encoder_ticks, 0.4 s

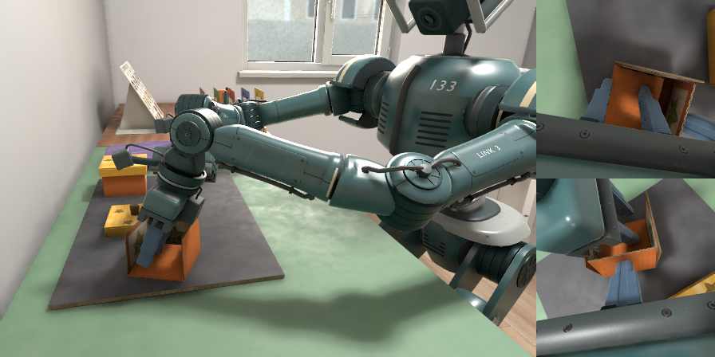R joints 70 32 -63 87 -104 65 -6, 594 -64 870, 38 52 -77, 81 -59 0, 0. L joints 75 0 -58 51 -128 83 6, 649 -10 844, 33 -17 -93, -58 -81 -6, 35. Torso joints 267. Base. Camera 754 536 1160, -47 -82 -34, -87 49 3
2848,2415,1331,3041,862,2786,1981,0,2906,2048,1392,2627,590,2991,2117,35,267,0,0,2048

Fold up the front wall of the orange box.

2862,2554,1362,3180,891,2871,2089,39,2915,2027,1385,2586,594,2999,2103,35,267,0,0,2048
